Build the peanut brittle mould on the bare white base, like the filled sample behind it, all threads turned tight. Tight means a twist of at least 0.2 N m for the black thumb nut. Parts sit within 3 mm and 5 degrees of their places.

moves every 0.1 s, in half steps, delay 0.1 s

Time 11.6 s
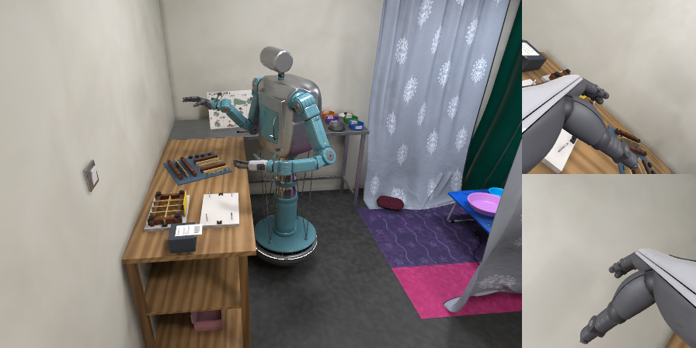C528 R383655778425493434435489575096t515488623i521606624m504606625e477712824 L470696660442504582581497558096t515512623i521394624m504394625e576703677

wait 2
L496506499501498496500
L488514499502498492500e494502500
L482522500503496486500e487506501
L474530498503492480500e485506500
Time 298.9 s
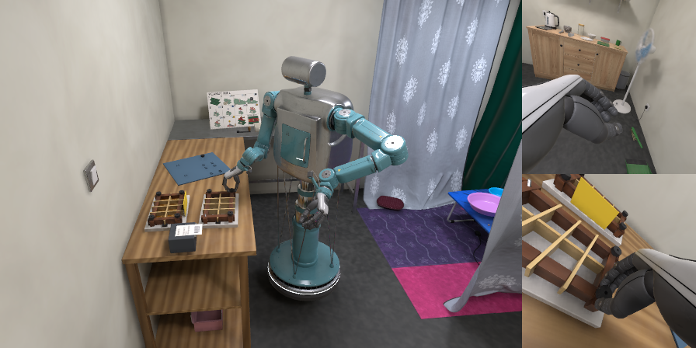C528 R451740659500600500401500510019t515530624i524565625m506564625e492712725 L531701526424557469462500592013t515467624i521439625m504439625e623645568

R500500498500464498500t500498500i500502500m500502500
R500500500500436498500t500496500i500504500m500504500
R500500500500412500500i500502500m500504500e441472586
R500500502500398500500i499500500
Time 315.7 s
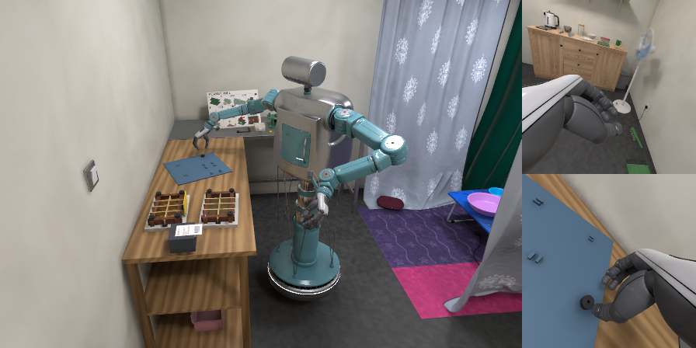C528 R393736792500600500403500475036t515521624i524572625m506572625e483668791 L531701526424557469462500592013t515467624i521439625m504439625e623645568

R502534500
R502552500
R502558500
R500550500
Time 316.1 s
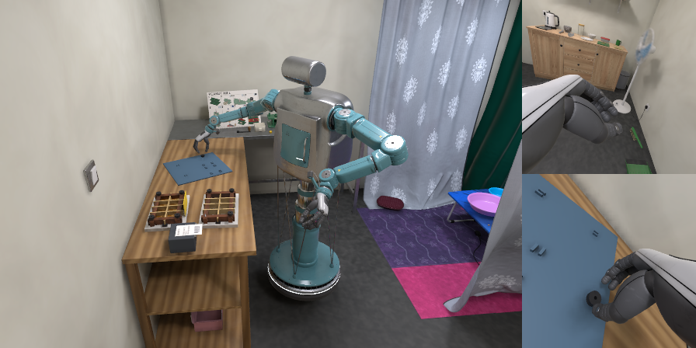C528 R393744792500600500403500475036t515521624i524572625m506572625e482671789 L531701526424557469462500592013t515467624i521439625m504439625e623645568

R500534500502500499500
R500516500
R500504500500500500500
hold
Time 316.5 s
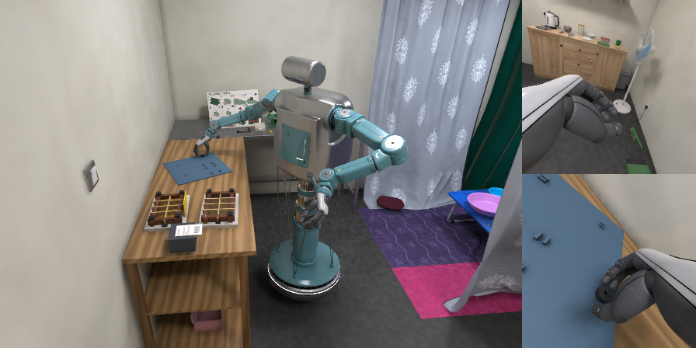C528 R393750792500600501403501475036t515521624i524572625m506572625e480675786 L531701526424557469462500592013t515467624i521439625m504439625e623645568

hold
Rt500503500i500498500m500498500
Rt500505500i500496500m500496500
hold
Rt500504500i500496500m500496500
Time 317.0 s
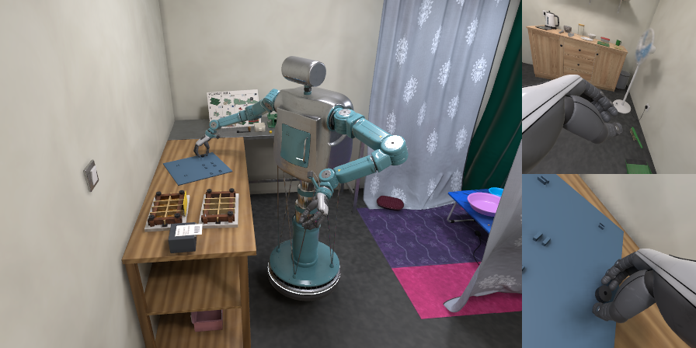C528 R393750792500600500403500475034t515522624i524571625m506571625e480675786 L531701526424557469462500592013t515467624i521439625m504439625e623645568

Rt500504500i500496500m500496500
Ri500496500m500496500
Rt500503500i500496500m500496500
Rt500499500i500496500m500496500
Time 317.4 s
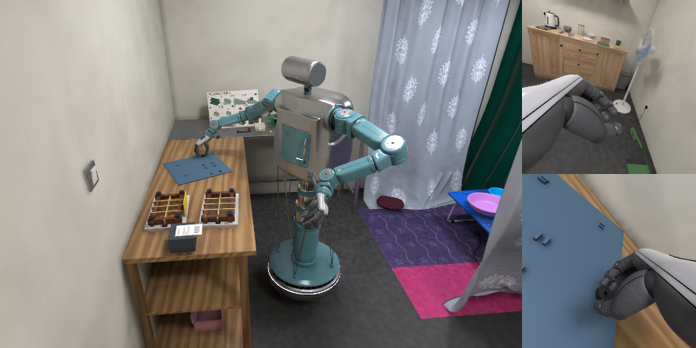C528 R393750792500600500403500475023t515528624i524566625m506566625e480675786 L531701526424557469462500592013t515467624i521439625m504439625e623645568

Rt500502500i499500500m500499500
Rt501510497i499497499m500497499
Rt502519494i499495498m500495497
Rt502520494i499492498m500493497
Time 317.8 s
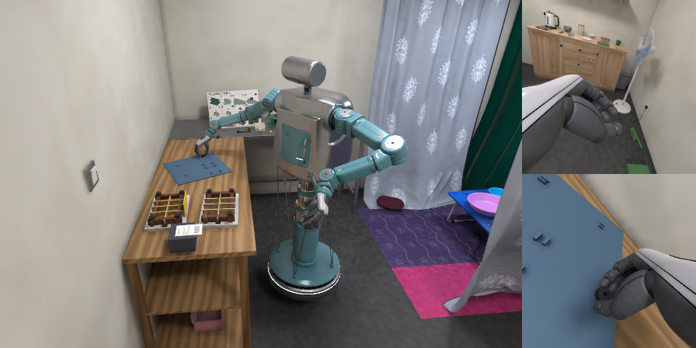C528 R393750792500600500403500475021t515528624i524564625m506564625e480675786 L531701526424557469462500592013t515467624i521439625m504439625e623645568

Ri499490497m500492496
hold
R500500498500498500500t500510497i499492498m499494498
R505498489500490500500
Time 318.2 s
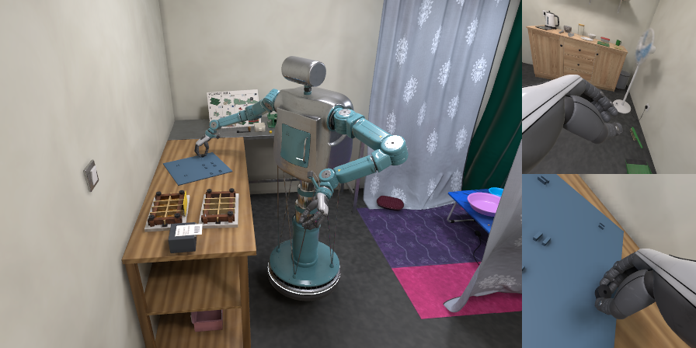C528 R393750792500600500403500475018t516531624i525565625m507564624e480675786 L531701526424557469462500592013t515467624i521439625m504439625e623645568

R510494478500478500500
R517488465500464500500t501511497i498493498
R522484454500452500500
R528482445500442500500
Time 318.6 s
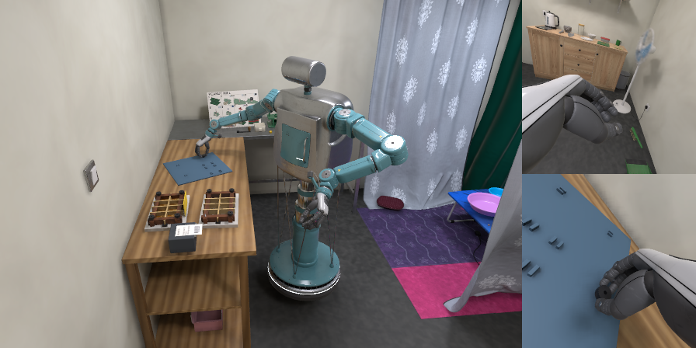C528 R395749788500600501408500461018t515530624i524564625m506563624e481676786 L531701526424557469462500592013t515467624i521439625m504439625e623645568

R532480440500436500500t501513497e499492506
R532480438498434500500t502515496i499492498
R532480438499434498500t502517495i499491497m500493497
R533478436499434498500i499490497
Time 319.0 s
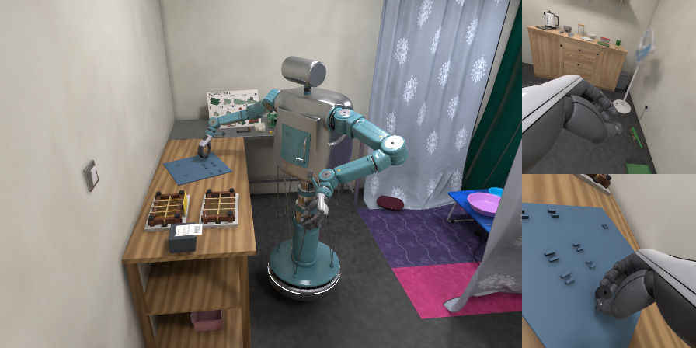C528 R400745778500600501429500430018t515530624i524564625m506563624e482675787 L531701526424557469462500592013t515467624i521439625m504439625e623645568

R533478436500434500500t502518494i498489497m500492497
R532480438500434500500
R532480438500434498500
R532480438499434498500
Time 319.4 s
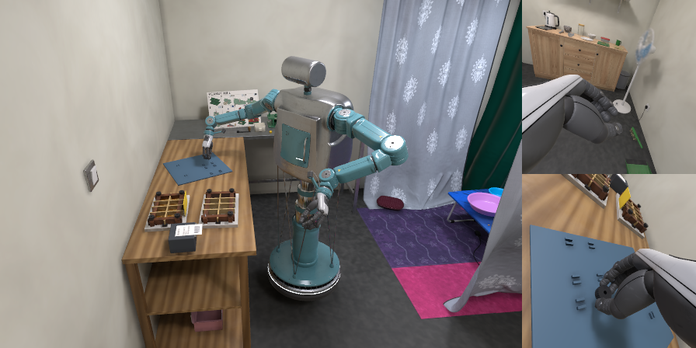C528 R407741765499600501469501405018t515531624i524564625m506563624e479673786 L531701526424557469462500592013t515467624i521439625m504439625e623645568

R530478437499434498500e466482489
R532480438498434500500e464480489
R532478438500434500500t501516495i499490497m500493498
R533480436500434498500t501514496i499491497m500494498
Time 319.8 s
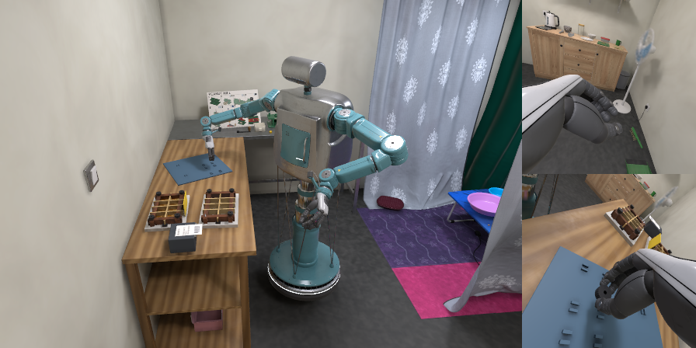C528 R414736750500600501522501402018t515531624i524564625m506563624e472670784 L531701526424557469462500592013t515467624i521439625m504439625e623645568

R530480437500436498500t501516495i499490497m500493498
R528482445498442500500t501514496i498491497m500494498
R524484454498450500500t502516495i498490497m500493497
R519488466500462500500t502518495i498489497m500492497
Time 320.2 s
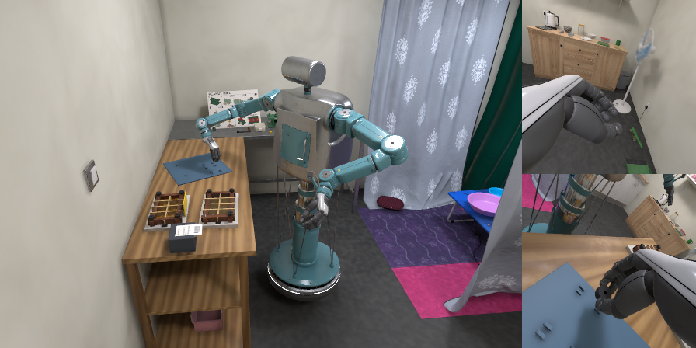C528 R421732738500600501563501422018t514531624i524564625m506563625e465668780 L531701526424557469462500592013t515467624i521439625m504439625e623645568

R512492476500476500500
R505496489500488498500t502512497i499492498m501495498
hold
R500500500
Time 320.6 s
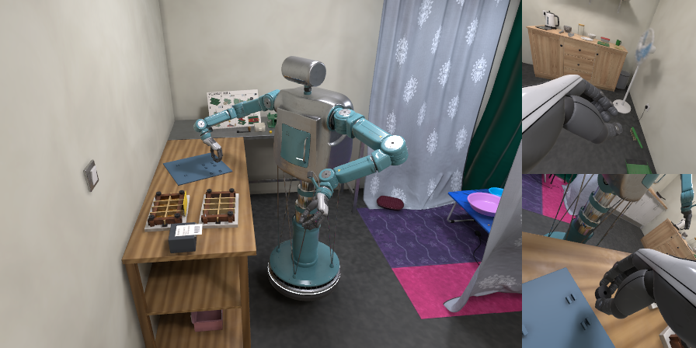C528 R423730733500600501577501436018t514531624i524564625m506563625e462668777 L531701526424557469462500592013t515467624i521439625m504439625e623645568

hold
hold
B501502501
B506506502
B512513504
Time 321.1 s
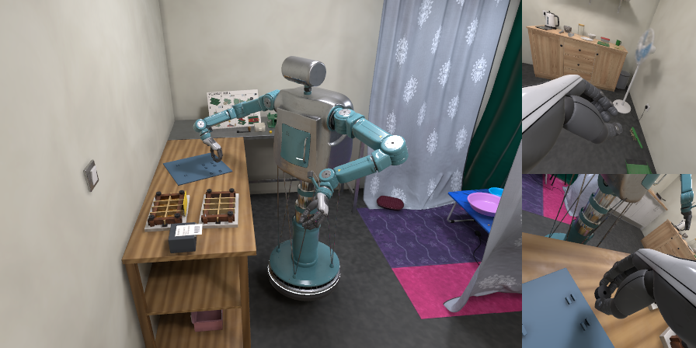C528 R423730732500600501577500436018t515530624i524564625m507563625e462668777 L531701526424557469462500592013t515467624i521439625m504439625e623645568

B519521507
B525528509
B530533511
B535538512
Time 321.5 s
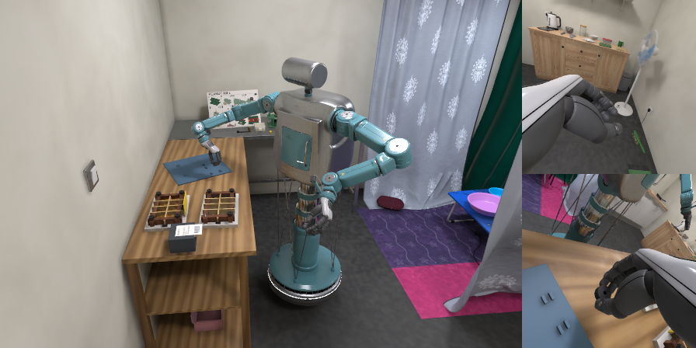C528 R422730719500600501578500438018t515530624i524564625m507563625e460668764 L534701515425557467460500592013t515467624i521439625m504439625e625645558

B539543514
B542547515
B544549516
B545550516
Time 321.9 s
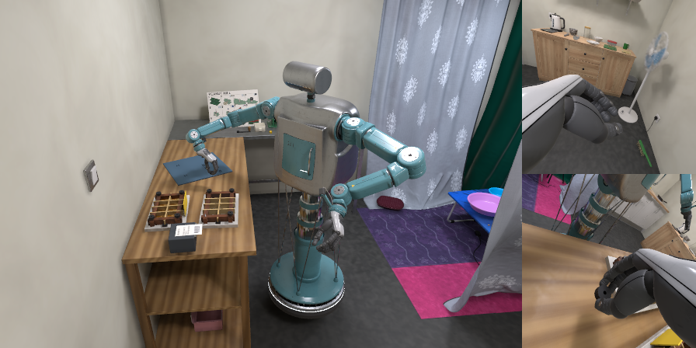C528 R421730693500600501580500440018t515530624i524564625m507563625e456668735 L539701493426557465457500590013t515467624i521439625m504439625e629645536

B545551516
B545551516
B544549516
B542546516
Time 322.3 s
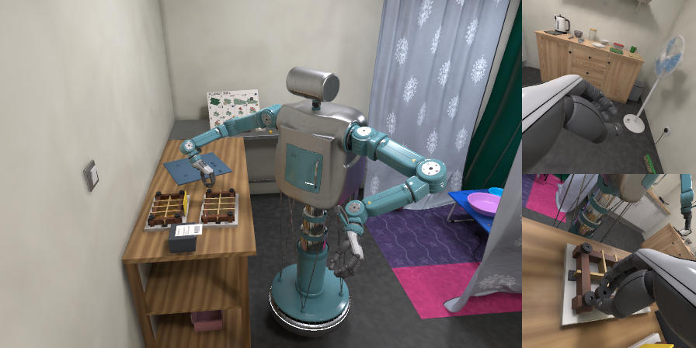C528 R421730652500600501584500445018t515530624i524564625m507563625e454668700 L550701458428557461452500588013t515467624i521439625m504439625e637645510

Rt503513496 B539543514
B535538512
B530533511
B524527509
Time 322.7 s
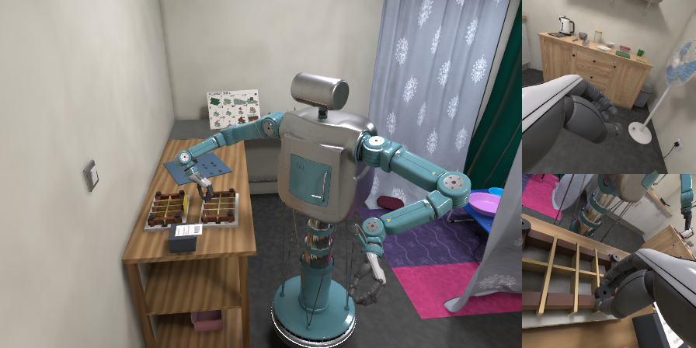C528 R421730623500600501586500448018t515530624i524564625m507563625e453668670 L558701435430557458448500586013t515467624i521439625m504439625e644645488

B519521507
B513514505
B507507502
hold
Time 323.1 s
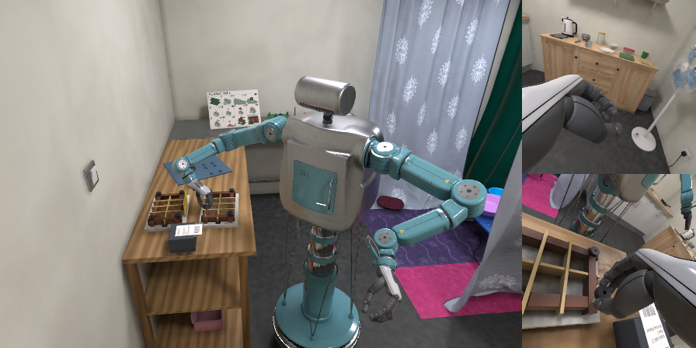C528 R423730604500600501587500451018t516530624i524564626m507563625e453668655 L565701419431557456446499584013t515467624i521439625m504439625e648645477

hold
hold
hold
hold
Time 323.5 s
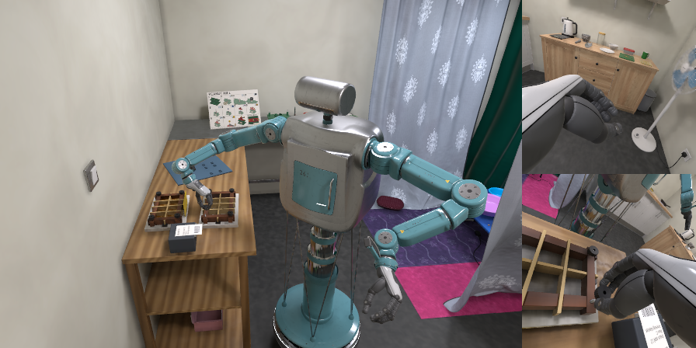C528 R423730604500600501587500451018t516530624i524564626m507563625e453668654 L565701419431557456446500584013t515467624i521439625m504439625e648645476

hold
hold
R500502500
R500506498
R499510498
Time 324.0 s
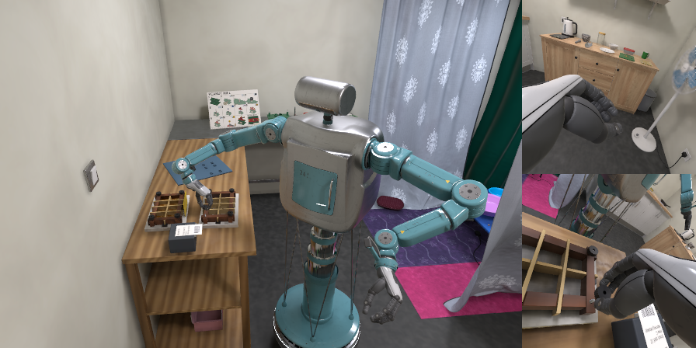C528 R423730603500600501587500451018t516530624i524564626m507563625e453668654 L565701419431557456446500584013t515467624i521439625m504439625e648645476

R499512498
R501512496
R501510496
R499510498
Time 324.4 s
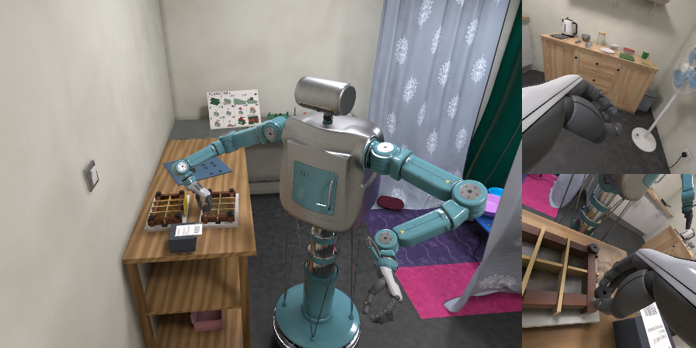C528 R423733603500600501587500451018t516530624i524564626m507563625e453670653 L565701419431557456446500584013t515467624i521439625m504439625e648645476

R499510498498500500500t501513496m499495498
R500510498
R500510498
R500512498
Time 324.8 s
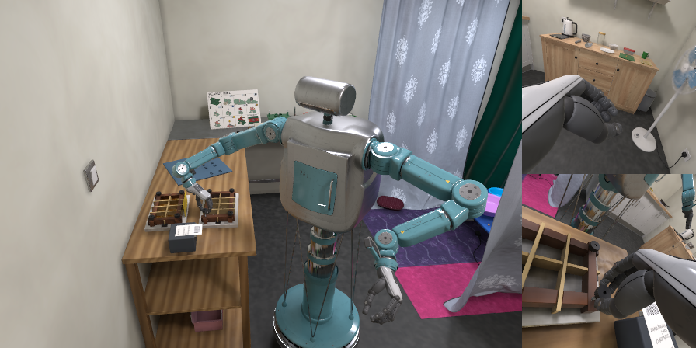C528 R423735602500600500587500451018t516530624i524564626m506563625e453671652 L565701419431557456446500584013t515467624i521439625m504439625e648645476

R500512498
R500512500
R498510500
R500512500t501514496i498491497m500494498
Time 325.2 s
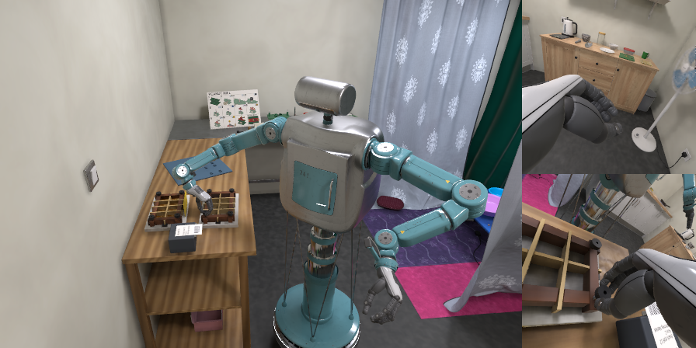C528 R423737602500600500587499451018t516530624i524564626m506563625e453673651 L565701419431557456446500584013t515467624i521439625m504439625e648645476

R500500502t501517494i498489496m500493497
Rt501517495
hold
hold
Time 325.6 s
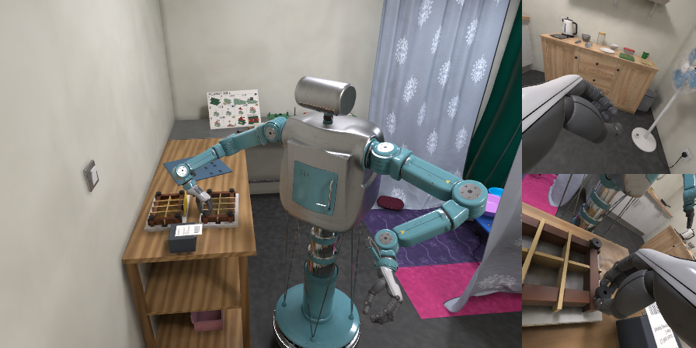C528 R423737602500600500587500451017t515531624i524564625m506563625e453673651 L565701419431557456446500584013t515467624i521439625m504439625e648645476

hold
R500500500
hold
R500502502500500502500
R500504502
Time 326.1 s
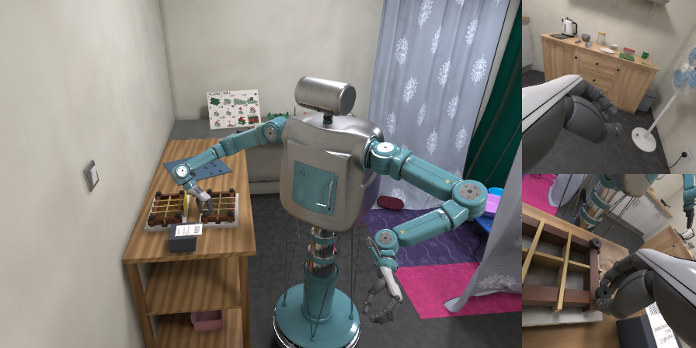C528 R423737602500600500587500451018t514530624i524564625m506563624e453673651 L565701419431557456446500584013t515467624i521439625m504439625e648645476

R502504500
R502504500t503518494m500493498
R500502502
hold
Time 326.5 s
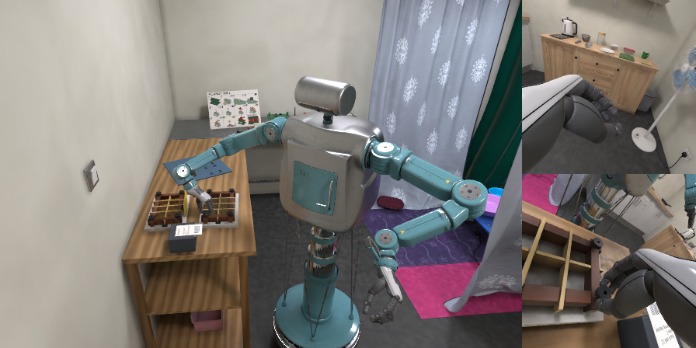C528 R423738602500600500587500451018t514530624i524564625m506563624e454673652 L565701419431557456446500584013t515467624i521439625m504439625e648645476

R498502501
R496502499
hold
R499502498
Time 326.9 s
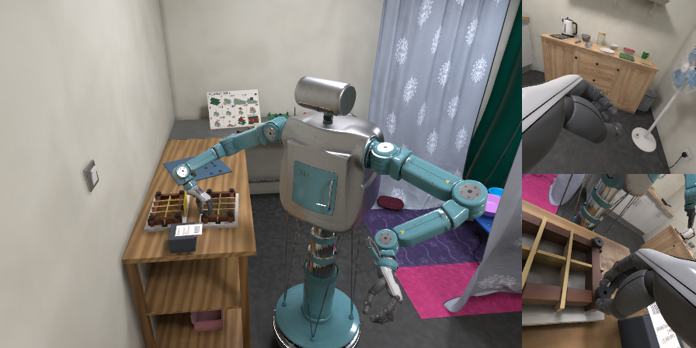C528 R422738602500600500587500451017t515531624i524564625m506563625e454673651 L565701419431557456446500584013t515467624i521439625m504439625e648645476

R500502500
R502504500
R502508500
R500510500
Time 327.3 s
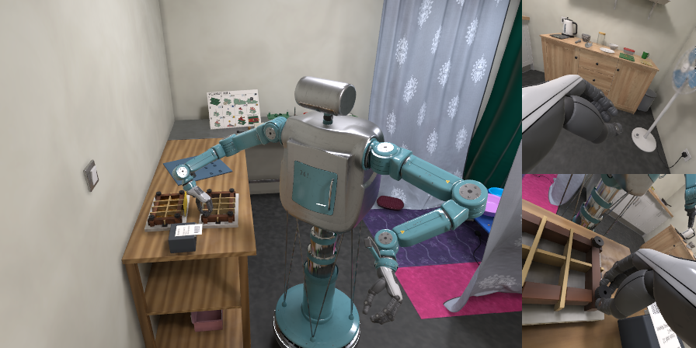C528 R422738602500600500587500451017t515531624i524564625m506563625e454673651 L565701419431557456446500584013t515467624i521439625m504439625e648645476

hold
hold
hold
R500502500500510500500t503519494i497488496m500492497
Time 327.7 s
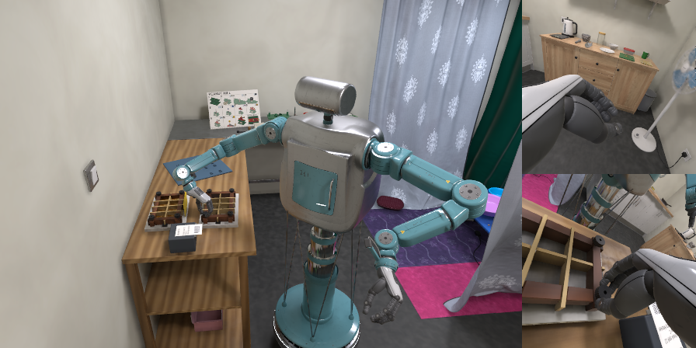C528 R422739602500600500587500451017t515531624i524564625m506562625e454674651 L565701419431557456446500584013t515467624i521439625m504439625e648645476

R500502500500524500500t503520494
R500502500500542500500
R500502502500560500500t503520493
R500504502500582500500
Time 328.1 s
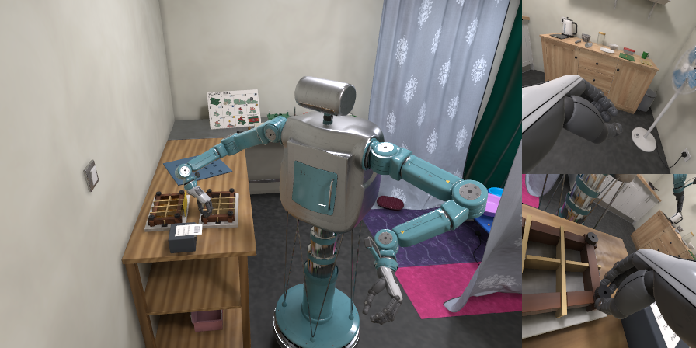C528 R423739602500600500575500434017t515531624i523564625m506562625e456673654 L565701419431557456446500584013t515467624i521439625m504439625e648645476

R500504502500598500500
R501504502500606500500
R501504502500606500500
R501504502500606500500
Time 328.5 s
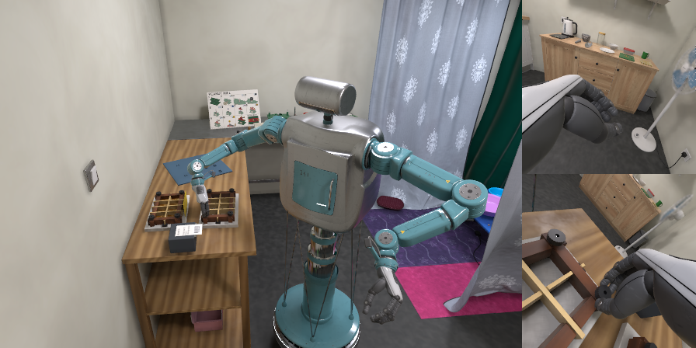C528 R423739603500600500516501401017t515531624i523564625m506562625e468673666 L565701419431557456446500584013t515467624i521439625m504439625e648645476

R501504502498606500500e581520533
R503504503498606500500
R503504503498604500500e587566491
R504504501500604500500
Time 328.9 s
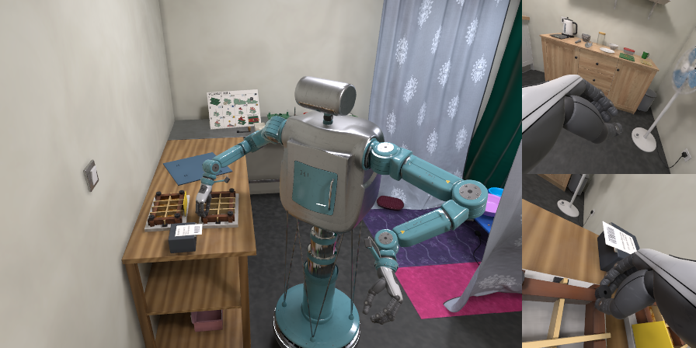C528 R423739603500600500446500416017t515531624i523564625m506562625e484677672 L565701419431557456446500584013t515467624i521439625m504439625e648645476

R504504501500606500500
R504504501500606500500
R502504499500608500500
R502504499500608500500
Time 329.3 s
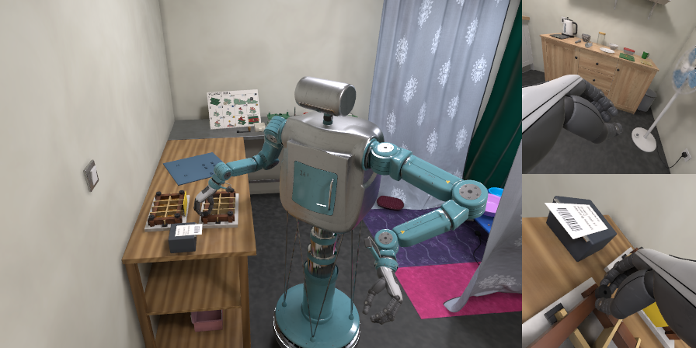C528 R423739603500600500403500474017t515531624i523564625m506562625e500697661 L565701419431557456446500584013t515467624i521439625m504439625e648645476

R502504499500608500500
R502504499500606498500e487544386
R503504497500606498500e458522411
R503502497500592500500e454512427
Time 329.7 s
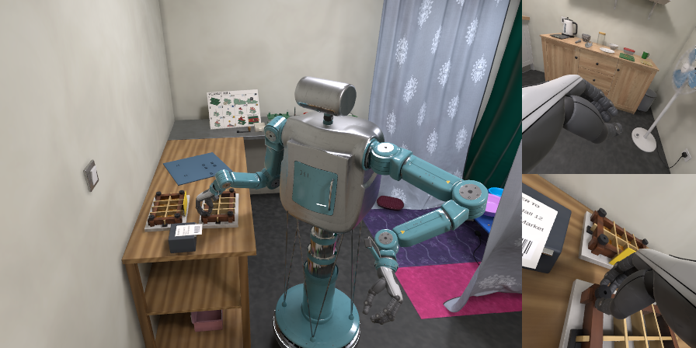C528 R423739603500600499408500539017t515531624i523564625m506562625e503711636 L565701419431557456446500584013t515467624i521439625m504439625e648645476

R502502499502574500500
R502502499500544498500
R500502498500518498500
hold
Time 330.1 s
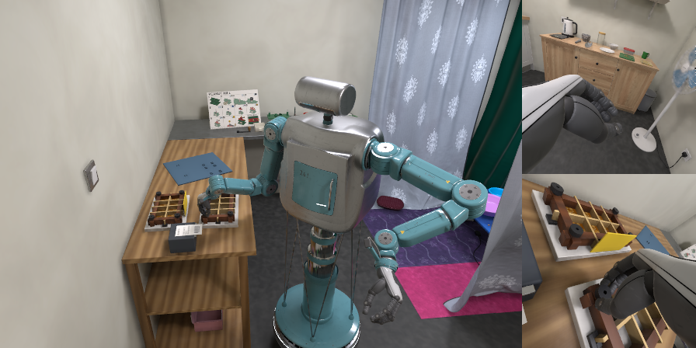C528 R423739603500600500440500580017t515531624i523564625m506562625e497713623 L565701419431557456446500584013t515467624i521439625m504439625e648645476

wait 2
Rt501511497i499493498m500495498
Rt500501500i500499500m500499500
R502502499500498500500t500499500i500501500m500501500
R502502499500494500500t500499500i500502500m500502500
R500502500500480500500t500498500i500502500m500502500
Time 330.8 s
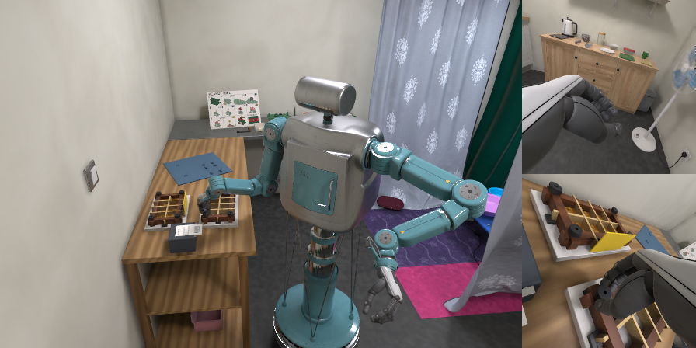C528 R424739602499600500440500580021t515529624i524566625m506564625e496713623 L565701419431557456446500584013t515467624i521439625m504439625e648645476

R500502500500464500500t500497500i500502500m500502500
R500502502500438500500t500497500i500503500m500503500e516484576
R500500502500412500500m500503500
R500500502500396500500t500498500i500501500m500503500
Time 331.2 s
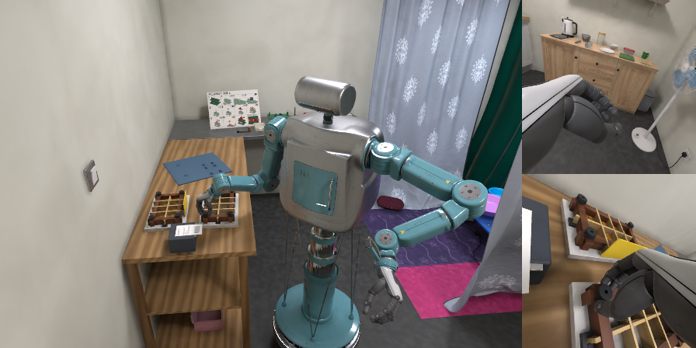C528 R424740602500600500417500556026t515527624i524569625m506567625e499711631 L565701419431557456446500584013t515467624i521439625m504439625e648645476

R498498501500390500500i500499500
R498498501498388500500i500499500e482416631
R498498501498388500500
R498498501498388500500
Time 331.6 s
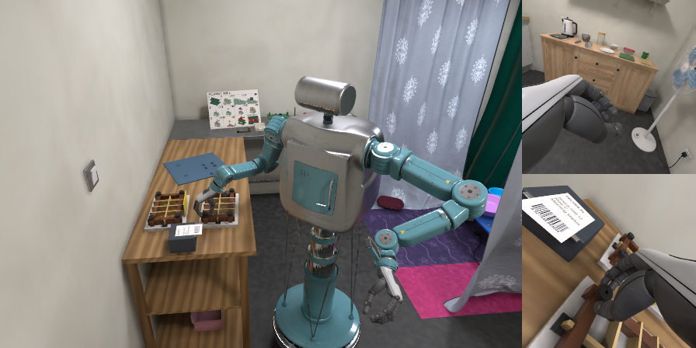C528 R424740603500600501402500481029t515525624i524569625m506569625e499699657 L565701419431557456446500584013t515467624i521439625m504439625e648645476

R498498501498388500500
R498498501498400500500
R496498499498412500500t500499500
R496498499500420500500e418414500
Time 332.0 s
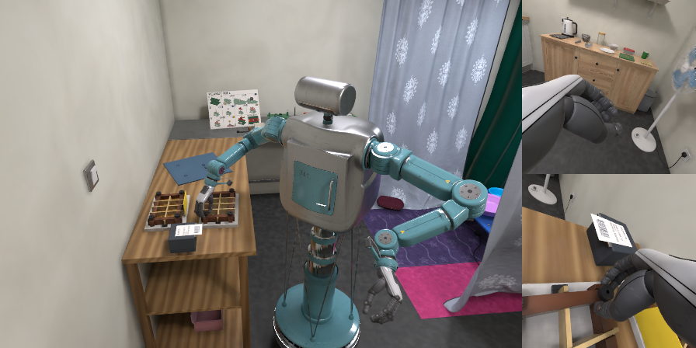C528 R424740603500600501441501419029t515525624i524569625m506569625e484674675 L565701419431557456446500584013t515467624i521439625m504439625e648645476

R494498500500422500500e451476483
R496498499498420500500e476528473
R501498496498412500500
R501498496498400500500
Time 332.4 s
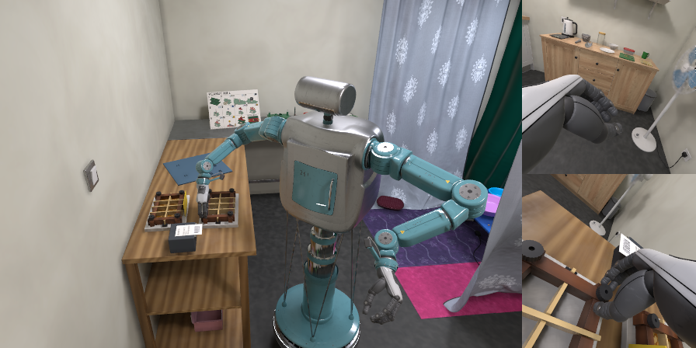C528 R423740603500600500494500400029t515524624i524569625m506569625e472666672 L565701419431557456446500584013t515467624i521439625m504439625e648645476

R499500498500394500500
R498498500500394500500
R500498500500400500500
R500498500500416500500
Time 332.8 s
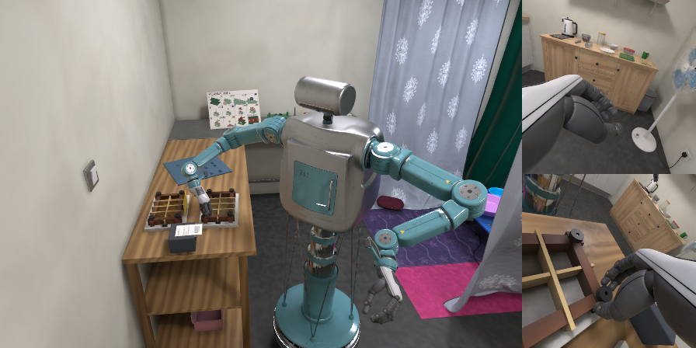C528 R423740603500600500562500422029t515524624i524569625m506569625e458667661 L565701419431557456446500584013t515467624i521439625m504439625e648645476

R500500500500436500500
R500500500500466500500
hold
hold
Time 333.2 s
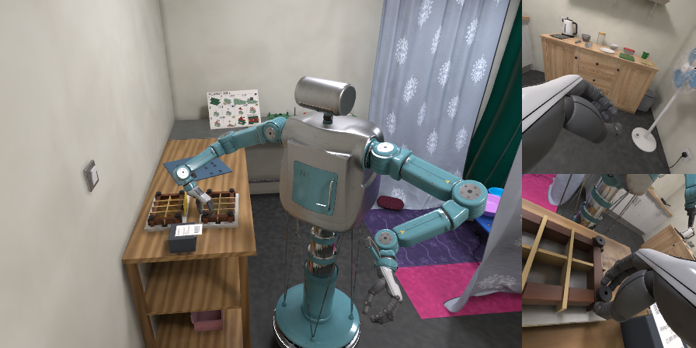C528 R423739603500600500587500450029t515524624i524569625m506569625e452670652 L565701419431557456446500584013t515467624i521439625m504439625e648645476

R500500498
R500500498500500500500t501501500m500499500
Rt501504500i500496500m500495500
hold
Rt500504500i500495500m500495500
